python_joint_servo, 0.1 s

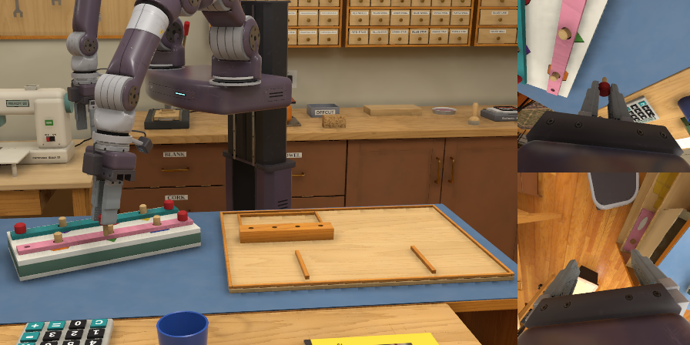R joints -12 9 41 116 0 14 12, 324 -132 167, 0 0 -100, 0 100 0, 94. L joints 30 45 37 56 7 32 -25, 525 440 123, 19 4 -98, -18 98 0, 20. Torso joints 851. Base. Camera 925 1455 501, -57 -77 -27, -80 60 0
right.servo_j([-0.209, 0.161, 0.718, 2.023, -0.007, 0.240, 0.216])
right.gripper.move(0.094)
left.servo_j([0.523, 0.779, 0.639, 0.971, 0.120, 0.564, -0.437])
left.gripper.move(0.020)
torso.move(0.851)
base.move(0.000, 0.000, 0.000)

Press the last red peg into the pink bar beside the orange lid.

right.servo_j([-0.209, 0.162, 0.718, 2.022, -0.005, 0.240, 0.214])
left.servo_j([0.422, 0.876, 0.564, 0.884, 0.086, 0.619, -0.287])
left.gripper.move(0.000)
